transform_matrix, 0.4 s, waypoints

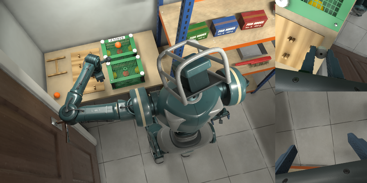R 56 -375 435, -29 -25 -92, -7 97 -24, 110. L 360 393 951, 1 0 -100, -98 -18 -1, 24. Base. Camera -309 253 2205, 39 -4 -92, -22 -97 -5
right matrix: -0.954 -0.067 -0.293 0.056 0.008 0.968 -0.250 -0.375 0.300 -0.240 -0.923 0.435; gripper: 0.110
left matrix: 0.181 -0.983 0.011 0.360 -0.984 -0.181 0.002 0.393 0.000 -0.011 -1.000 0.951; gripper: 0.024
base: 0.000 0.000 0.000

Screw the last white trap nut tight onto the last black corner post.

left matrix: 0.181 -0.983 0.006 0.347 -0.983 -0.182 -0.004 0.339 0.005 -0.006 -1.000 0.962; gripper: 0.014
